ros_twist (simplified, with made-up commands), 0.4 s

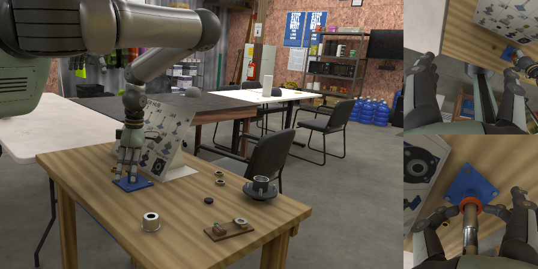R 447 -76 53, -1 2 -100, -90 -45 0, 39, tips 0 -29 129, 23 80 145, 0 28 130, -23 85 143. L 521 207 356, 0 0 -100, 0 -100 0, 126, tips 0 76 145, 23 -74 147, 0 -74 147, -23 -74 147. Base. Camera -287 -749 459, 84 48 -27, 51 -86 6

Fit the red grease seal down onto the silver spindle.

right_twist: {linear: {x: -0.002, y: 0.004, z: 0.033}, angular: {x: 0.84, y: 0.31, z: 0.02}}
right_gripper: {position: 0.044}
right_thumb: {thumb_x: 0.000, thumb_y: -0.007, thumb_z: 0.001}
right_index: {index_x: 0.000, index_y: 0.033, index_z: -0.020}
right_middle: {middle_x: 0.000, middle_y: 0.007, middle_z: 0.001}
right_ring: {ring_x: 0.000, ring_y: 0.023, ring_z: -0.015}
left_twist: {linear: {x: 0.000, y: -0.002, z: 0.000}, angular: {x: 0.00, y: 0.00, z: 0.00}}
left_gripper: {position: 0.126}
left_thumb: {thumb_x: 0.000, thumb_y: 0.000, thumb_z: 0.000}
left_index: {index_x: 0.000, index_y: 0.000, index_z: 0.000}
left_middle: {middle_x: 0.000, middle_y: 0.000, middle_z: 0.000}
left_ring: {ring_x: 0.000, ring_y: 0.000, ring_z: 0.000}
cmd_vel: {linear: {x: 0.000, y: 0.000}, angular: {z: 0.000}}
